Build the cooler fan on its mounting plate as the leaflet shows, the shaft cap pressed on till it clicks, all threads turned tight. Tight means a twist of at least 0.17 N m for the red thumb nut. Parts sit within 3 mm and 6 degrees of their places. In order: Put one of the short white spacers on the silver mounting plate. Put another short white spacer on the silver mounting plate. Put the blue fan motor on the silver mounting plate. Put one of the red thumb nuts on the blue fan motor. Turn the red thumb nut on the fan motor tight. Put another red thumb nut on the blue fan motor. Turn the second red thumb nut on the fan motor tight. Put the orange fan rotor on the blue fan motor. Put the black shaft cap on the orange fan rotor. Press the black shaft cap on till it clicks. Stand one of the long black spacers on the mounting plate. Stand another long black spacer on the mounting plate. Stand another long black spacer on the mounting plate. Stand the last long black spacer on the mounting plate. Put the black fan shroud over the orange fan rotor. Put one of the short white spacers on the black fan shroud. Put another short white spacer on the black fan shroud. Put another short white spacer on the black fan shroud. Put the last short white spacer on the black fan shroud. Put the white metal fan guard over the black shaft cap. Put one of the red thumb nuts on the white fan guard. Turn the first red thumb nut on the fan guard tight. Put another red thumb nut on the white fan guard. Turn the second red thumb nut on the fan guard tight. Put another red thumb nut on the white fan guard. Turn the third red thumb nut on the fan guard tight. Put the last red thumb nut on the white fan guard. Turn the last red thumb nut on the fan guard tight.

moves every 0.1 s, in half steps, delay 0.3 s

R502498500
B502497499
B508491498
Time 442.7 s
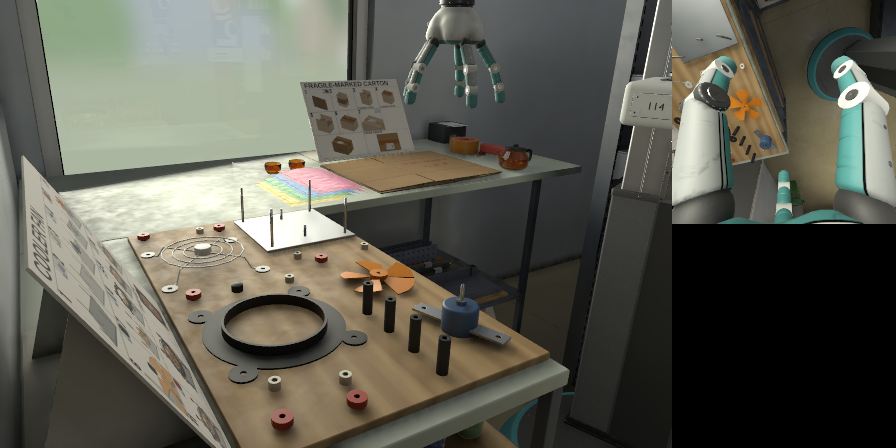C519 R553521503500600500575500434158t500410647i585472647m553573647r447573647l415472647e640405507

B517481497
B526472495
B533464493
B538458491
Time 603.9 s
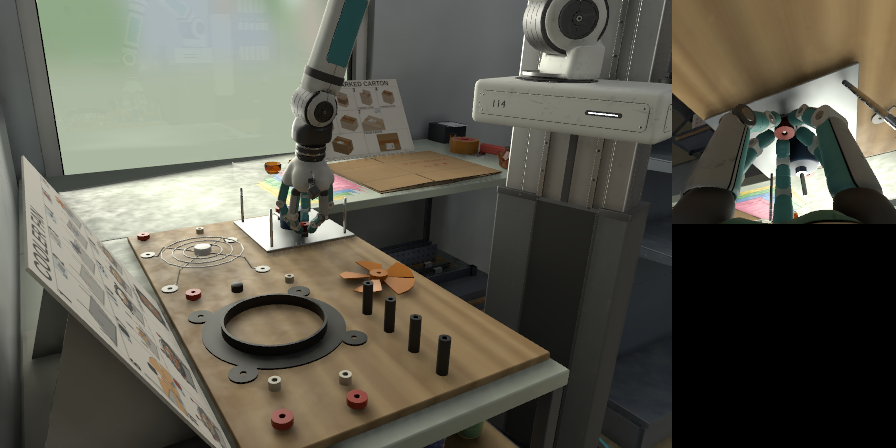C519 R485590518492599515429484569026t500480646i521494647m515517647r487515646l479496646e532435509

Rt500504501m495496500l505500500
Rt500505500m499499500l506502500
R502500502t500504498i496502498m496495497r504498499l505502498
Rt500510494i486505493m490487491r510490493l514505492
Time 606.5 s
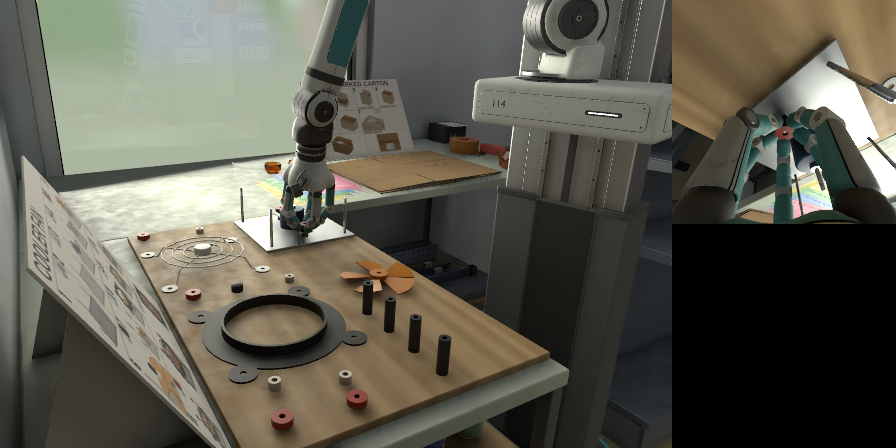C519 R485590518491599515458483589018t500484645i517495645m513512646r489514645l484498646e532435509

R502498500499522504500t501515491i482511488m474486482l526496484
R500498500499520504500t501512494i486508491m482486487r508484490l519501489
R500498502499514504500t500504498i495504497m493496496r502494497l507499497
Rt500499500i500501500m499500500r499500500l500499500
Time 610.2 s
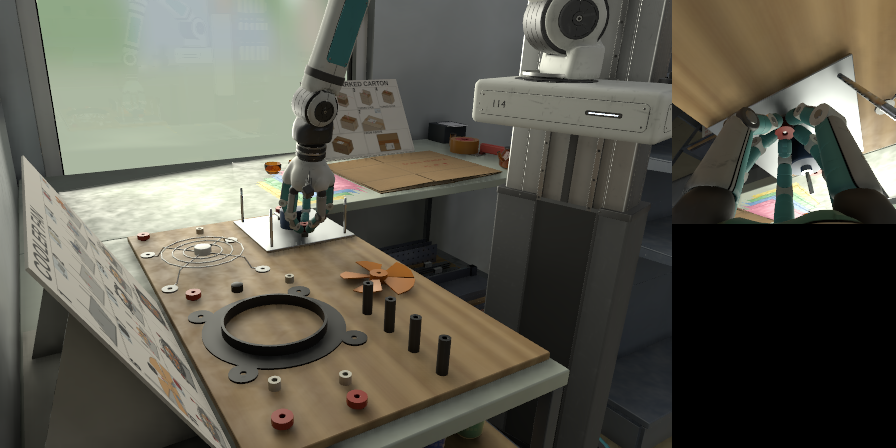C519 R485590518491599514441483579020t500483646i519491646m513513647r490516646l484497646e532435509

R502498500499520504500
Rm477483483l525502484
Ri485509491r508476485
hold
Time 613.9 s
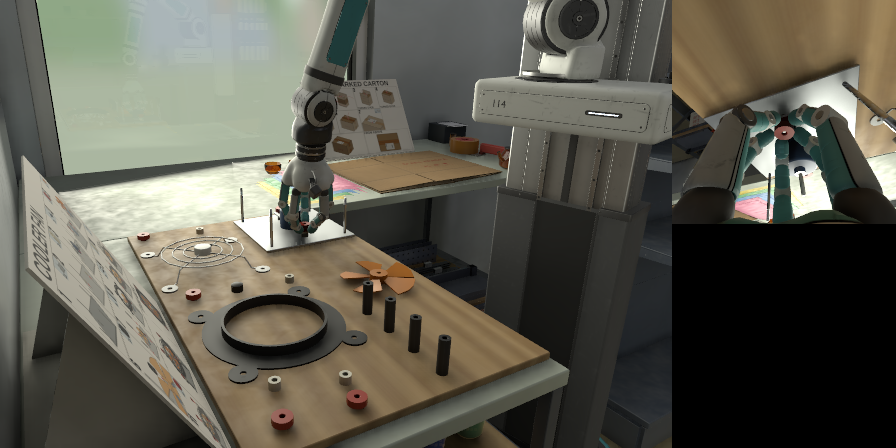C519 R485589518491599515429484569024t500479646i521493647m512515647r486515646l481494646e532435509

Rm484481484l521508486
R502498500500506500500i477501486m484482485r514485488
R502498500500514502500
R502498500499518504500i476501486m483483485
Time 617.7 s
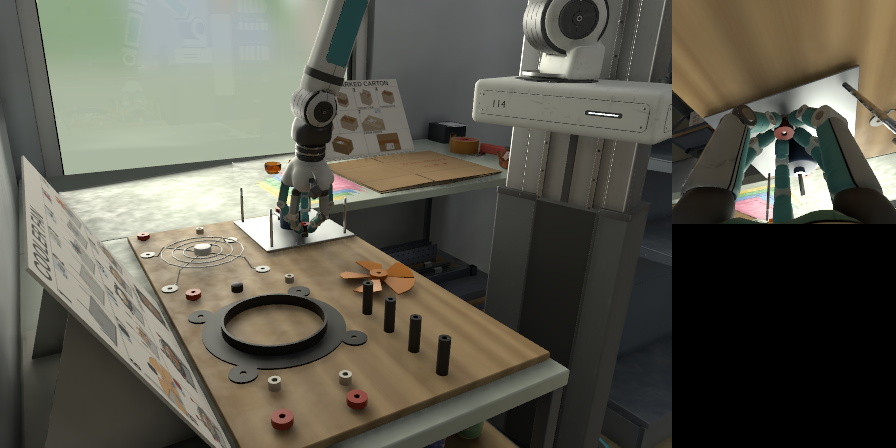C519 R485590518491599515429484568022t500482645i520494646m512514646r486514645l482495645e532435509

R504498501500508502500i477501486m485484486
R504498501500516502500l519508487
R504498501500518502500
R504498501500520502500
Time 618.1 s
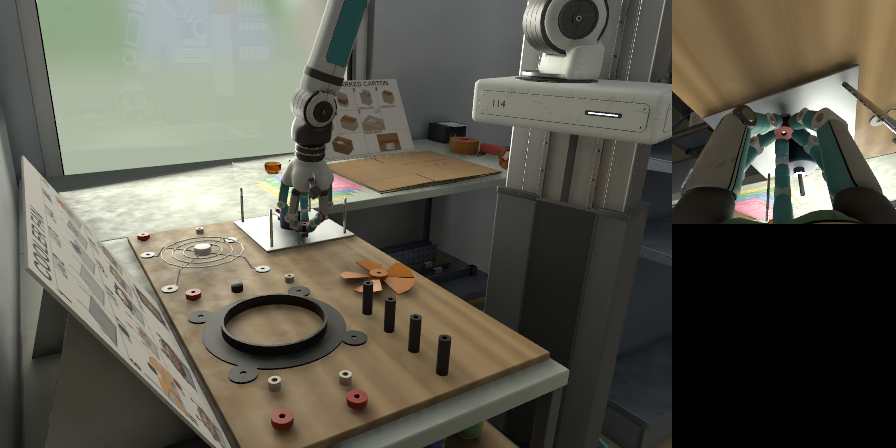C519 R485590518491599515430483570019t500483644i519497645m512512645r488513644l484494644e532435509

R504498501499520504500i477501486m483486486r512483487l519507488
R504498501499520504500
R502498500500520502500
R504498501500520502500t500513493i479504487m481487486r510481487l520504488
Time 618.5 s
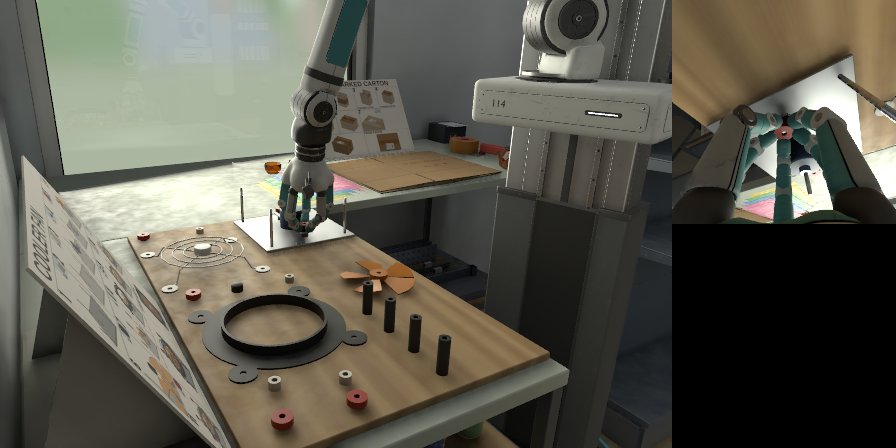C519 R485590518491598515441483579019t500483644i518495645m513511645r489515645l483496644e532435509

R504498501498518502500
R504498501498518502500t500511494i482505489m481490488r507482489l518501490
R504498501500512502500t500513493i480506487m479489486r508480487l520501488
Ri481508488
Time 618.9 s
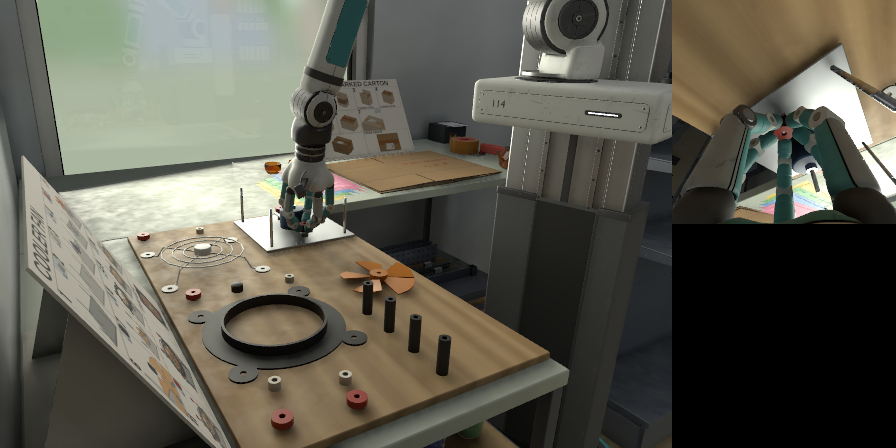C519 R485590518491599515453483587019t500483644i517493645m513511645r490515645l483497644e532435509

Rl521500488
Rr508480487
R504498499500502500500
R504498499500508502500i482509488r508479487l521499488
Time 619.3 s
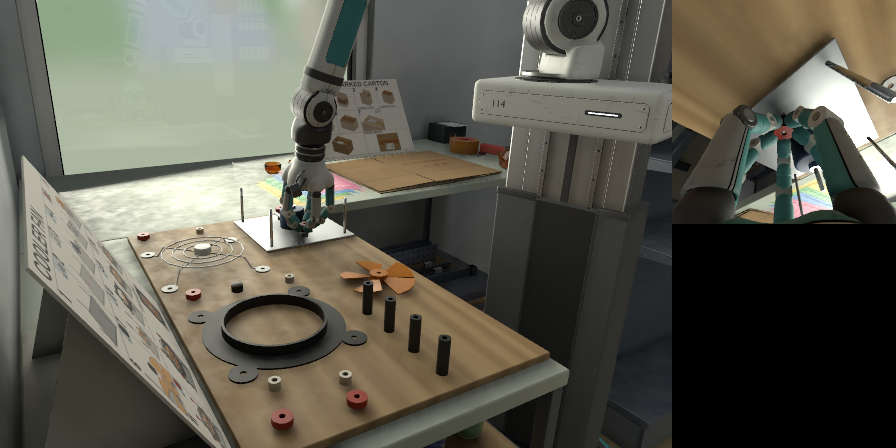C519 R485590518491599515458483589019t500483644i516493645m512512645r489514644l483497644e532435509

R504498499500516502500
R504498499500520502500
R502498500499522504500i482510488m480488486l521498488
R502496498499522504500
R502496498499520504500t500510495i487508491m487488490r507486491l516497492
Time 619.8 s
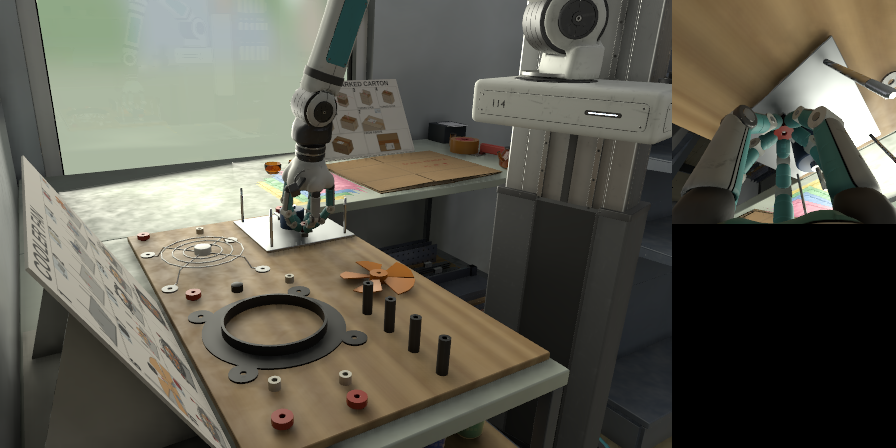C519 R485590518492599515465483592018t500483644i516493645m512512645r488512644l484497644e532435509

R502498500500514502500t500503498i496504497m494497497r502495497l506499497
R502498500500502502500t500500499i500501500m499501500r499500500l500499500
R502498498503470496500t500499500i501501500l499498500
R502498500506440491500m498501500r499499500l500498500
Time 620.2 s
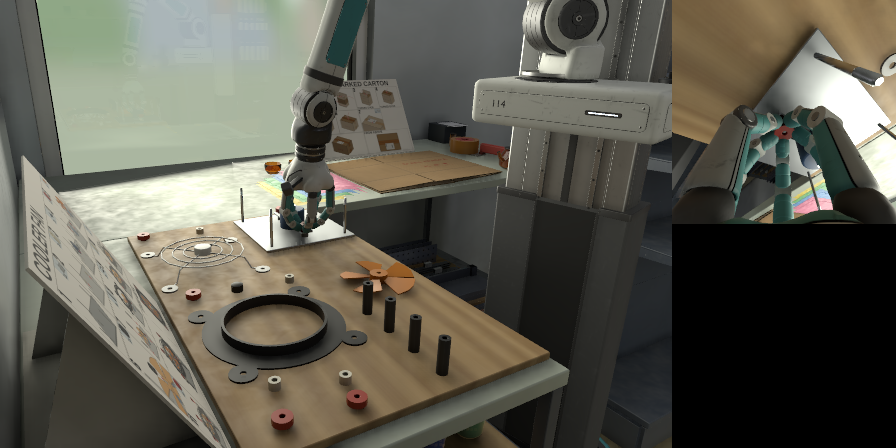C519 R485590518492599515478483596018t500483645i516491645m513511645r489513644l484499644e532435509

R502498500506426489500
R502498500506428489500m499499499
R502498500505454493500r502500499
R502498500502482498500t500501499i496498498m500497498
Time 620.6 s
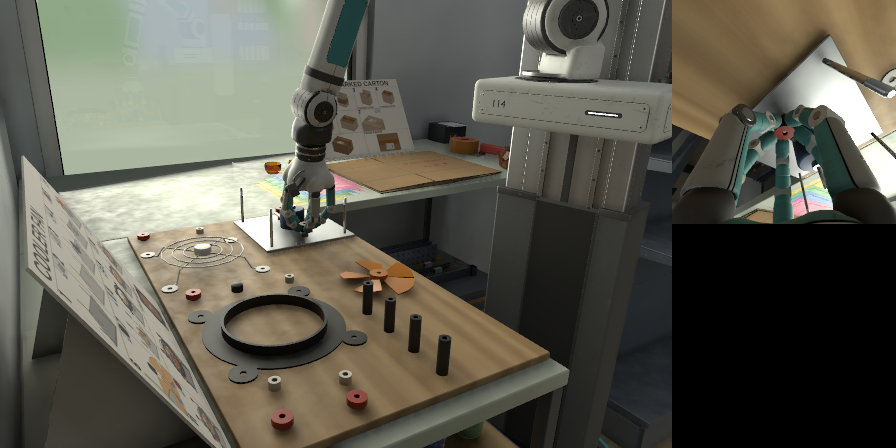C519 R485590518492599515451483585022t500481645i518492645m513514646r486513645l482497644e532435509

Ri495498498m499497498r504500498
Rt500499501i496500499m497499499r505501500l501499500
Rt500506498i487504494m491492495r509493496l510502496
Rt500512493i479506487m486484488r514486489l518505489
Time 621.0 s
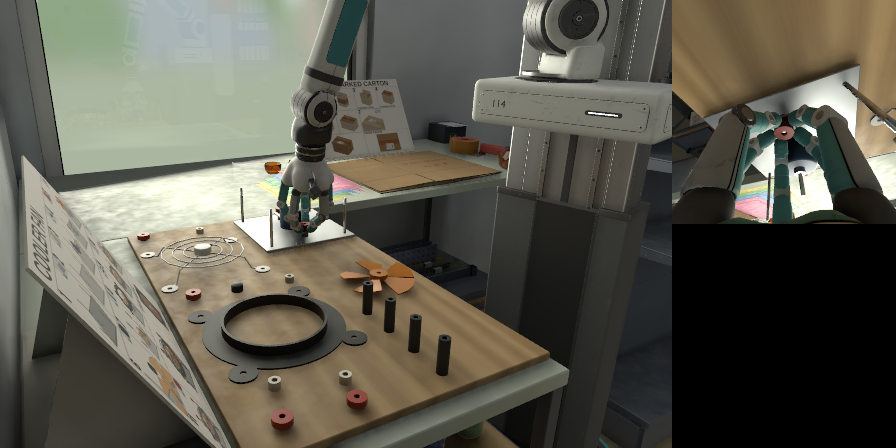C519 R485590518491598515429483568023t500481645i520494646m513514645r485514645l482495645e532435509

Rt500514492i476507485m485482486r515483486l520506487
Ri477504485l519507487
R502498500500508500500
R502498500500516502500i477501487m485484487
R504498501499518504500m485485487l518508488
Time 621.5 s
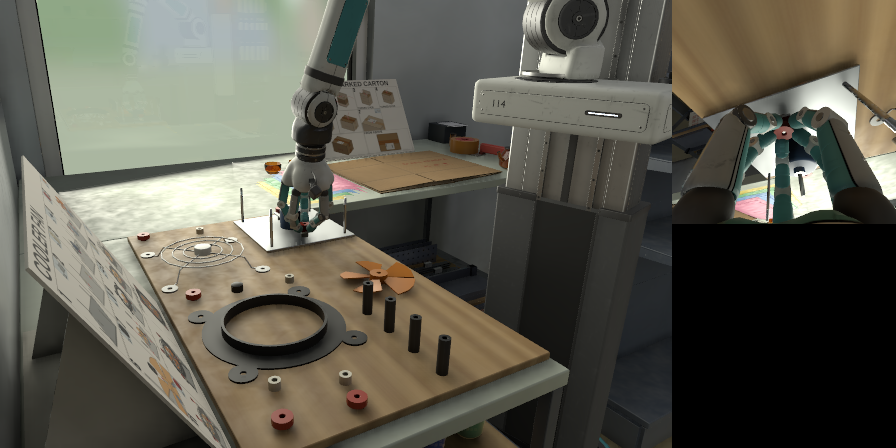C519 R485590518491598515429483568019t500483644i519498645m512512645r487513645l484494644e532435509

R504498501497518504500
R502498500498520502500
R502498500500520502500i478501487m483486487r512483487l519505489
R502498500500520502500m482487487
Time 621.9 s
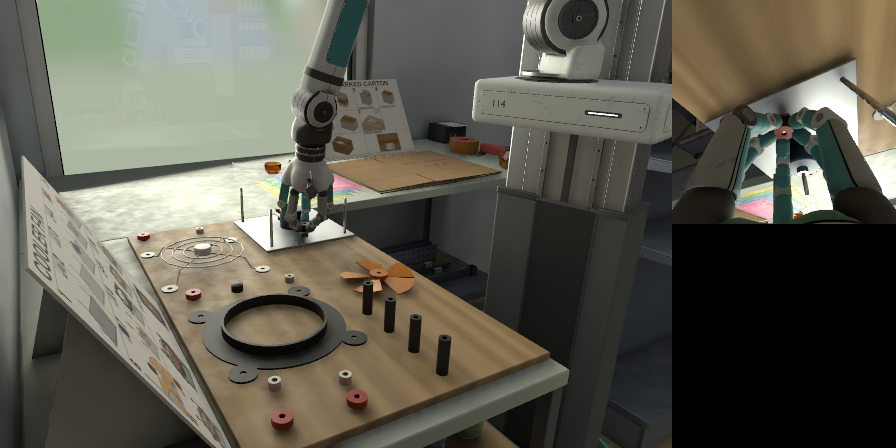C519 R485590518491598515435483574019t500483644i518497645m513512645r488513645l484495644e532435509

R504498501499520504500
R504498501499520504500i479504487m480488487r510481487l520503488
R504498499500518502500
R502498498500512502500
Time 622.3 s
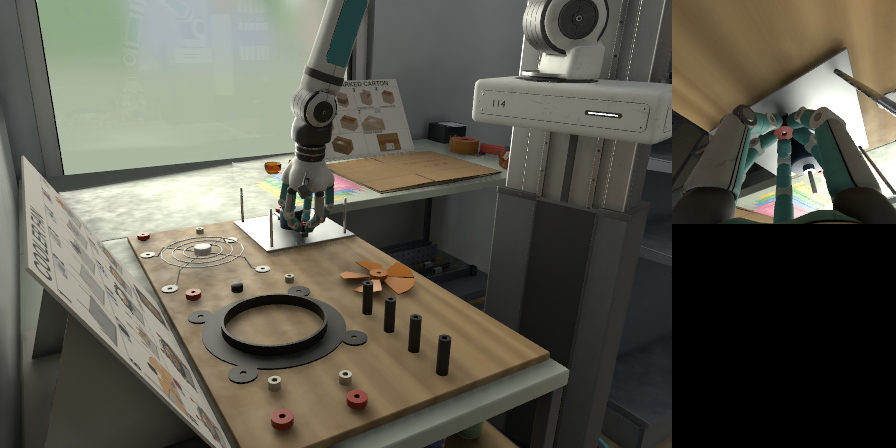C519 R485590518492599515449483584019t500483644i517494645m514511645r490515645l483497644e532435509

Ri481507487m479489486r509480486l520500488
hold
Ri482508488m478490486r508479486l521499488
Rt500510494i486506491m486489490r508485490l516501491
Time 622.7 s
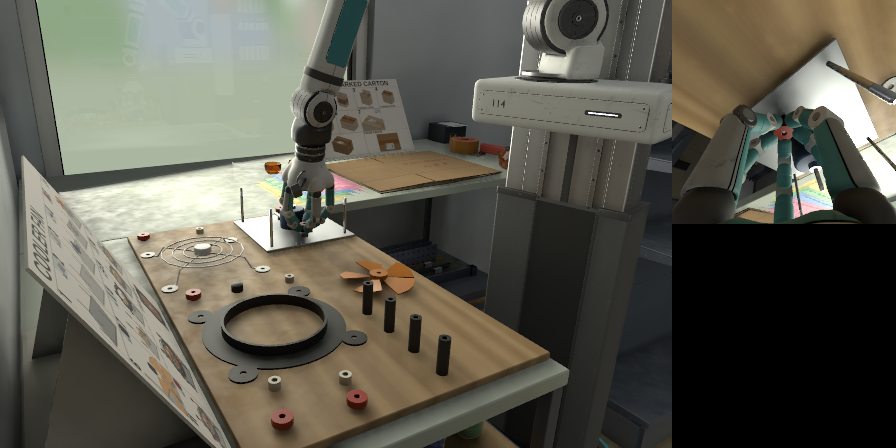C519 R485590518491598515458483589019t500483644i516493645m514511645r490515645l483498644e532435509

Rt500503498i495502497m495497497r503495497l506500497
R504496501498500498500t500499500i500499500m501500500r501501500l499500500
R504490503493500495500i501499500r499500500
R502482502485500492500r500499500
R501476504481500491500
R499478504479496491500t500496502i501502501m497505501r499501501l498496502
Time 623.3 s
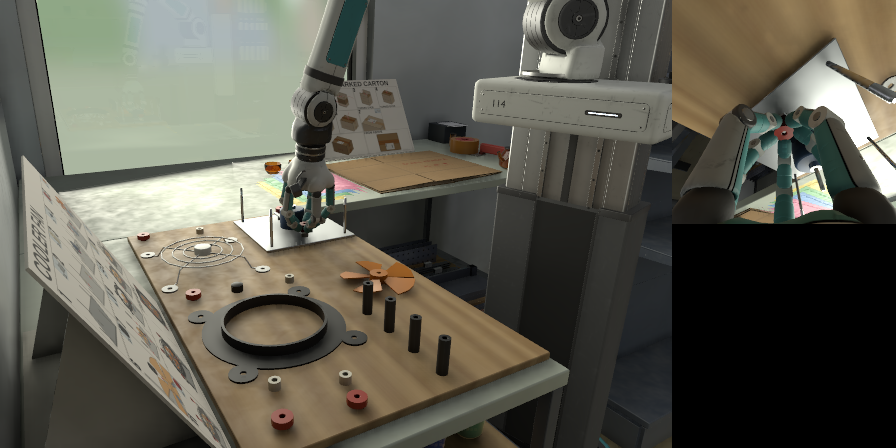C519 R485590518492599514458484589022t500481644i517493645m516512645r490516645l482498644e532435510

R500486502487462492500i499502501r501499501l501497502
R500494500495420495500i498502501r501498501
R502498498498398500500i496502501r502497501l503500501
R502498498500394500500i496502500r502496500l504501500
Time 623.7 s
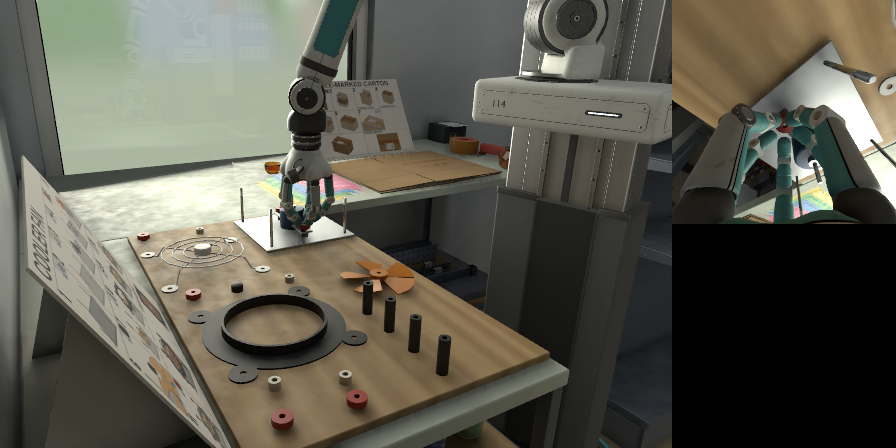C519 R485586519498600502456497590022t500481645i518493645m514513645r489515645l482497644e534433514

R502498500500392500500t500501499i498501499m499499499r501498499l501500499
R502498500500392500500t500510496i488504492m492489493r508489492l512504493
R502498500500394502500t500503500i499500500m498498500r501499500l502500500
R502498500500394502500t500502502m499499502l500500502
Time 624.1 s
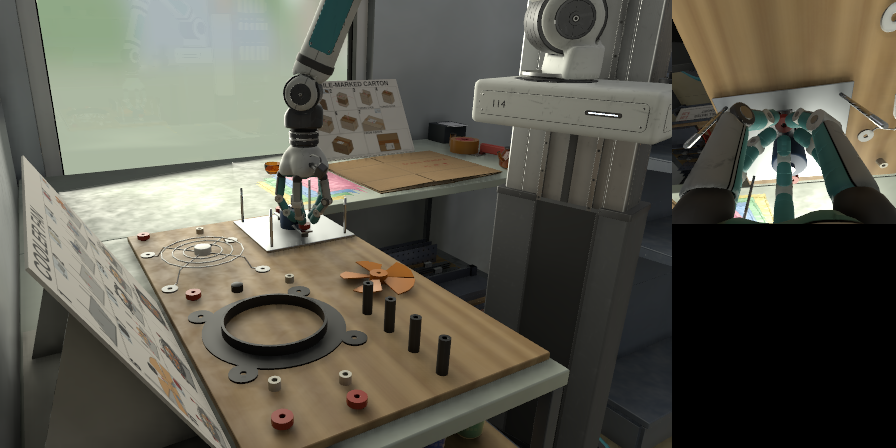C519 R485585518500600500406500535023t500477646i515495647m512517646r491513647l484495646e534433515

R504498501500392500500t500500502m501501503
R504498501500392500500t500503501m499498501
R502498500500394500500t500506497i493502496m496494496r504494496l508503496
R502498500500394500500t500513493i482506489m489485489r511485489l518506489
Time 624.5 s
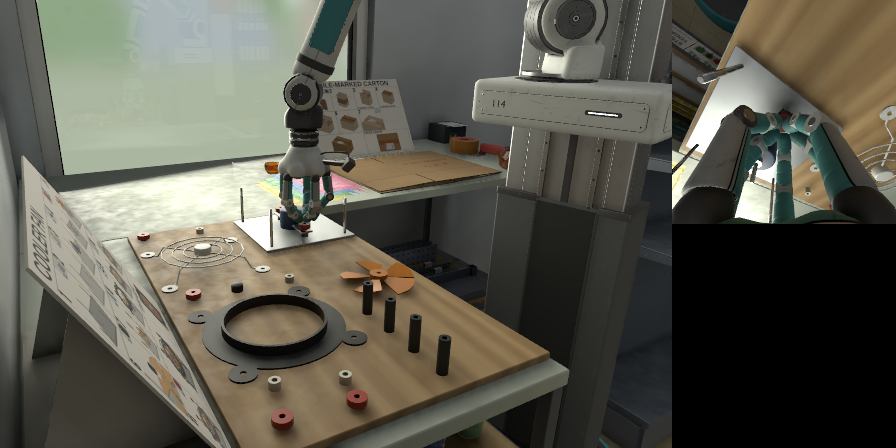C519 R485585518500600500409500458016t500482646i512496646m510513646r493511646l487495646e534433515

R502500500500394500500t500499500i501500500m500501500r499501500l499500500
R502500500500394502500t500500501i501500500m500500501r499500500l500501500
R502498500500394502500
R502496500500394502500t500502499i498501499m498497499r502497499l503501499
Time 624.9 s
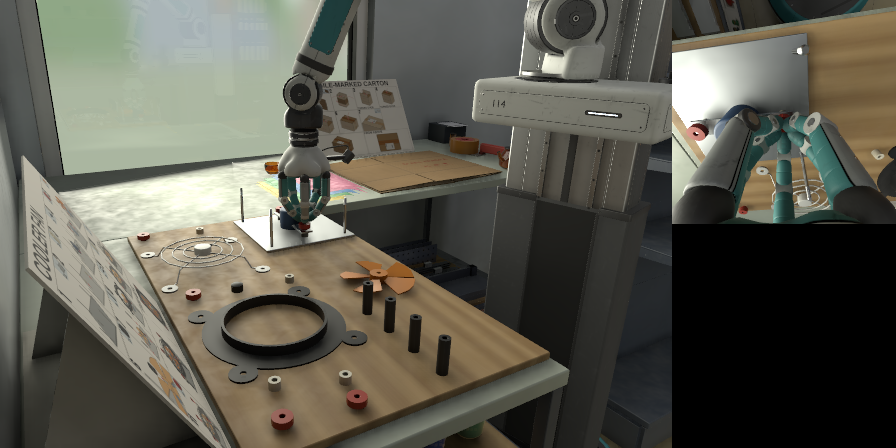C519 R485585519500600500465500406005t500488644i508497644m507509644r495507644l492496644e534433515

R502498500500392500500t500508496i490503495m493491494r506491494l510504494
R502498500502392500500t500499501i504499502m501501501r498502502l497499501
R502500500500400500500l496499502
R502510500500438500500i505499502
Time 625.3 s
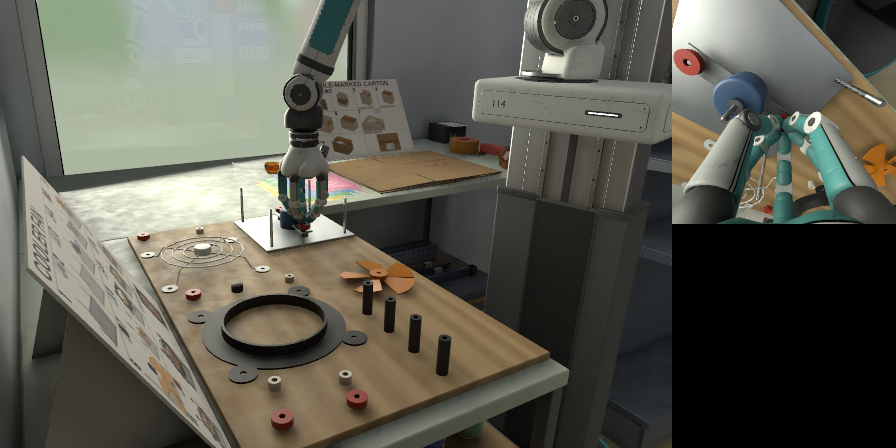C519 R485585518500600499541499409008t500487645i510497644m507510645r494509645l490496645e534433515

R504520501500484502500
R502514498500540502500
R504514501500584500500l498500501
R502514500500602498500i501501501
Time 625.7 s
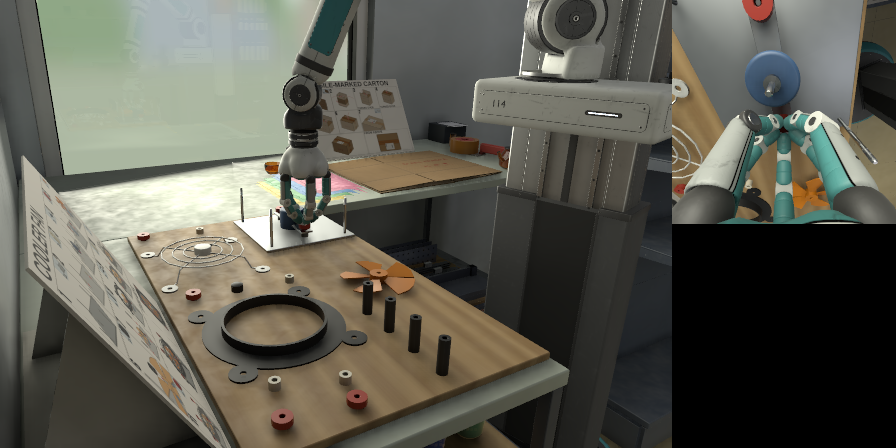C519 R485586518500600500584500446012t500485647i513496646m509511646r493511646l488496646e533434515

R504512501500606498500i502502502r496501502
R502512500500608500500r494500502l498496502
R502512500500610500500i504504502r494500502
R502512500500610500500i505504502r493500502l497494502
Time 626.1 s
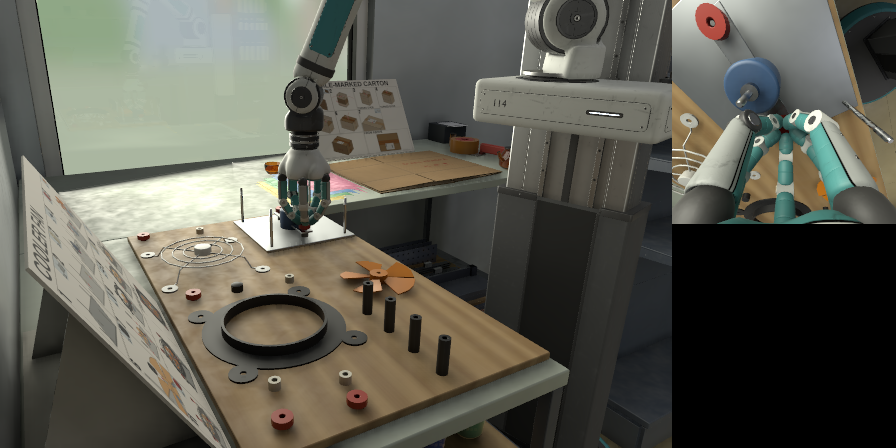C519 R485587518500600500542500409013t500485647i511492645m510512647r496512645l487499645e533434515

R502512500500608498500i505504503r492500503l497494503
R502512500498608498500i506505503r491500503
R502512500498608500500i507506503l497493503
R504514501500610500500i507506503
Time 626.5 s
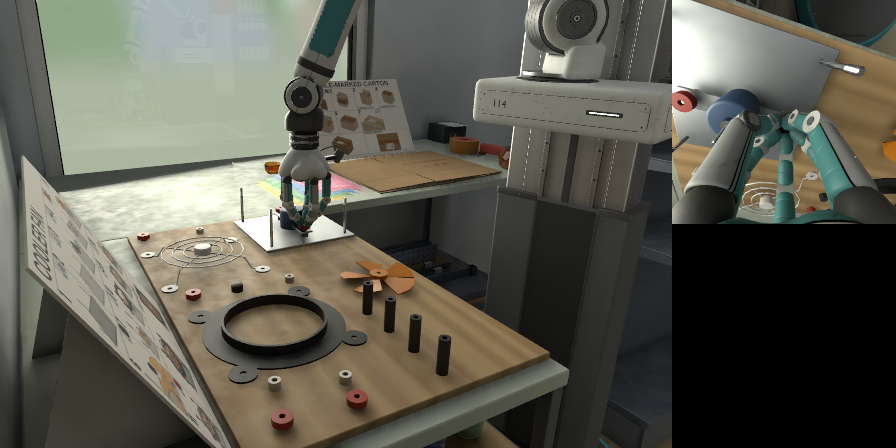C519 R485587518499600500466500406013t500485647i510493645m510512647r496512645l487498645e533434515

R506514501500610500500i508506503r502499499l496492503
R504512499500608500500i509506503l495492503
R502512498500608500500r504499498
R502512498498608500500i510505504l495491504
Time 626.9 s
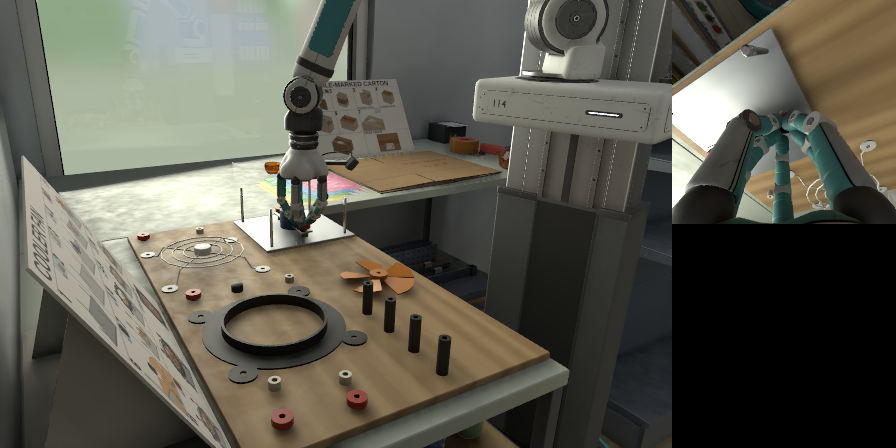C519 R485587519500600500410500457016t500485647i510494645m509512647r487512648l488498645e533434515

R502512498498608500500t500501500l495491504
R504512499500608498500i510504504l494491504
R505514497500602498500i510503504l494491504
R505514497500566500500i511503504
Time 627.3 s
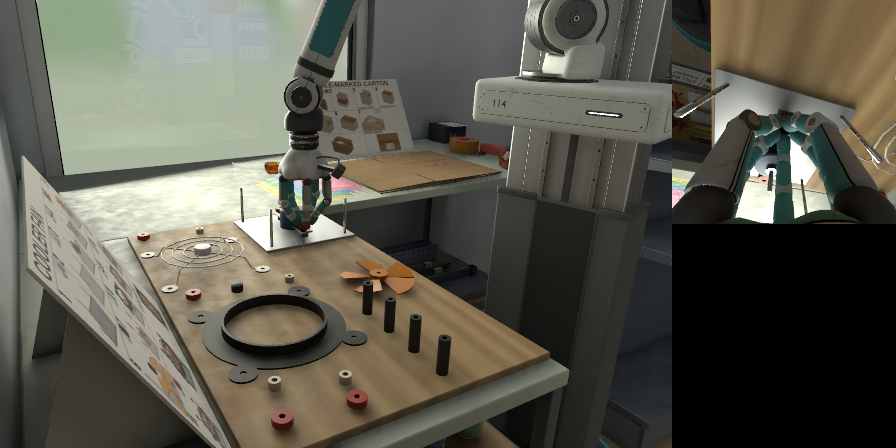C519 R485587519499600500403499523014t500485647i511497645m509512647r491512647l488497645e533434515

hold
Ri512502505l493491505
R502512498498504500500l493491505
Ri513501505l492491505
